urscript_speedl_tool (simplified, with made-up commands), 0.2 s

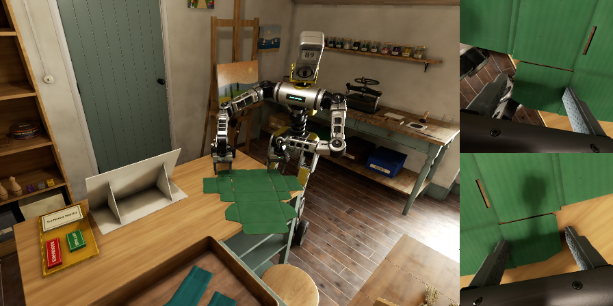R -12 830 1275, 5 100 0, -99 5 -9, 75. L 303 831 1305, -6 100 0, -99 -6 -9, 76. Base. Camera 845, 2 48 88, 100 -4 0

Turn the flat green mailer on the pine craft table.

right: speedl(in_tool([-0.001, -0.011, -0.002, 0.00, 0.00, 0.00]), a=5)
right: rq_move(81)
left: speedl(in_tool([0.001, 0.010, -0.002, 0.00, 0.00, 0.00]), a=5)
left: rq_move(80)
set_base([0.000, 0.000, 0.00])
